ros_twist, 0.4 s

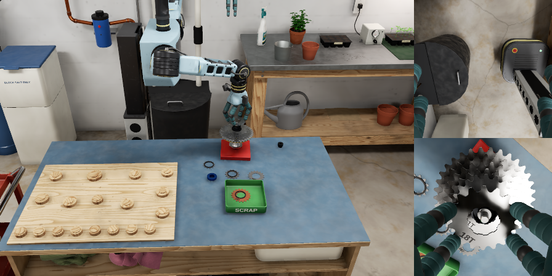R 384 -358 178, 0 0 -100, 78 63 0, 49, tips 19 -32 131, 19 33 131, -19 32 131, -19 -31 131. L 382 422 398, 0 0 -100, 0 -100 0, 112, tips 19 66 131, 19 -66 131, -19 -66 131, -19 66 131. Base. Camera 277 -1733 1031, -1 82 -57, 100 1 0

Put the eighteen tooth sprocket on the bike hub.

right_twist: {linear: {x: 0.005, y: -0.003, z: -0.012}, angular: {x: 0.00, y: -0.02, z: -0.02}}
right_gripper: {position: 0.034}
right_thumb: {thumb_x: 0.000, thumb_y: 0.000, thumb_z: 0.000}
right_index: {index_x: 0.000, index_y: 0.000, index_z: 0.000}
right_middle: {middle_x: 0.000, middle_y: 0.000, middle_z: 0.000}
right_ring: {ring_x: 0.000, ring_y: 0.000, ring_z: 0.000}
left_twist: {linear: {x: 0.001, y: 0.000, z: 0.000}, angular: {x: 0.00, y: 0.00, z: 0.00}}
left_gripper: {position: 0.112}
left_thumb: {thumb_x: 0.000, thumb_y: 0.000, thumb_z: 0.000}
left_index: {index_x: 0.000, index_y: 0.000, index_z: 0.000}
left_middle: {middle_x: 0.000, middle_y: 0.000, middle_z: 0.000}
left_ring: {ring_x: 0.000, ring_y: 0.000, ring_z: 0.000}
cmd_vel: {linear: {x: 0.000, y: 0.000}, angular: {z: 0.000}}
